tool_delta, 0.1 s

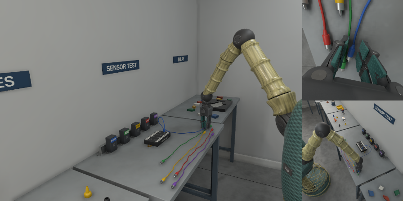R 392 567 1494, -1 100 0, -67 -1 74, 28. Base. Camera 590, -1 23 97, 100 4 0

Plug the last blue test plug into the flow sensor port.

R500500500499500500500
